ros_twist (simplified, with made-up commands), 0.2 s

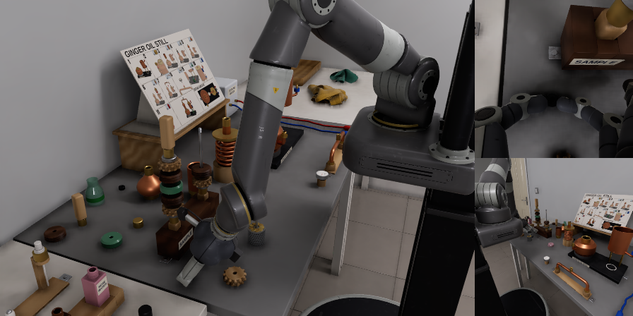R 437 385 788, 50 -11 -86, -7 -99 9, 12, tips 0 -21 158, 30 111 167, 0 14 160, -30 120 161. Base. Camera 17 1076 1477, 36 -82 -44, -91 -41 0

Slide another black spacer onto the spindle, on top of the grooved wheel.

twist: {linear: {x: 0.000, y: -0.010, z: 0.037}, angular: {x: 0.00, y: 0.00, z: 0.00}}
gripper: {position: 0.000}
thumb: {thumb_x: 0.000, thumb_y: 0.000, thumb_z: 0.000}
index: {index_x: 0.000, index_y: 0.000, index_z: 0.000}
middle: {middle_x: 0.000, middle_y: 0.000, middle_z: 0.000}
ring: {ring_x: 0.000, ring_y: 0.000, ring_z: 0.000}
cmd_vel: {linear: {x: 0.000, y: 0.000}, angular: {z: 0.00}}
